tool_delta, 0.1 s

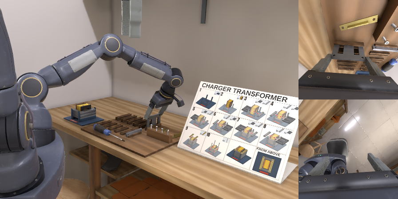R -39 12 615, 0 100 0, 20 0 -98, 110. L 36 411 1337, -37 87 33, -67 0 -74, 96. Base. Camera 493, 1 25 97, 100 -3 0

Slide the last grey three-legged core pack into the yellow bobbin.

R500500500500500500500 L483500472500500500490 B500500500
